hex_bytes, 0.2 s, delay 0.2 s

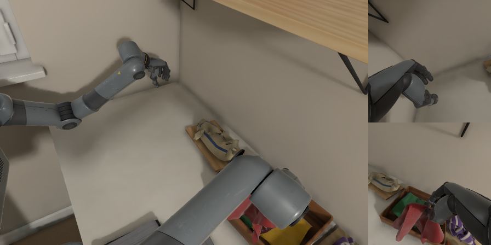R 213 516 359, -14 95 29, 81 -6 58, 0, tips 17 42 121, 24 57 124, 6 58 125, -13 52 121. L -82 556 947, 13 98 16, -57 21 -79, 36, tips 17 -20 124, 26 -73 125, 6 -74 124, -15 -74 121. Camera 740, 2 64 77, 100 -3 0

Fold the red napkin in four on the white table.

886758814800800800FE88008008008008008008008008008008008008008008008008008009E5800800800800800800800800800800800800
